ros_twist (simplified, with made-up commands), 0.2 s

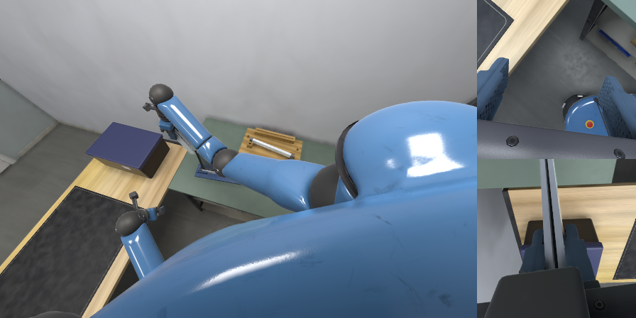R 640 28 1133, 10 12 -99, -82 56 -2, 20. L 409 261 963, 41 6 -91, -21 -96 -16, 94. Base. Head -26 60. Camera 90 -29 1720, 45 -22 -87, -44 -90 0

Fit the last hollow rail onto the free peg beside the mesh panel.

right_twist: {linear: {x: -0.042, y: 0.031, z: -0.007}, angular: {x: 0.06, y: 0.03, z: -0.17}}
right_gripper: {position: 0.000}
left_twist: {linear: {x: 0.000, y: 0.000, z: 0.000}, angular: {x: 0.00, y: 0.00, z: 0.00}}
left_gripper: {position: 0.094}
cmd_vel: {linear: {x: 0.000, y: 0.000}, angular: {z: 0.00}}
head: {pan: 0.00, tilt: 0.00}
